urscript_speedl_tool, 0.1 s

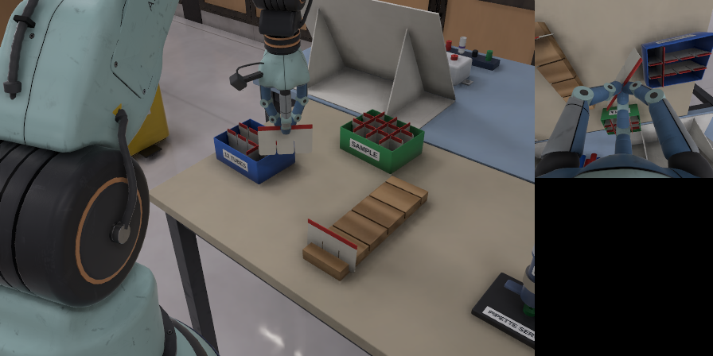R 2 490 823, -1 100 3, -3 -3 100, 0, tips 0 -12 146, 5 1 147, -5 1 147. Camera 644, -4 60 80, 100 6 0

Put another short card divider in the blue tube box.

speedl(in_tool([0.070, 0.137, 0.002, -0.04, -0.01, -0.66]), a=5)
rq_move(248)
set_thumb([0.000, 0.000, 0.000])
set_index([0.000, 0.000, 0.000])
set_middle([0.000, 0.000, 0.000])
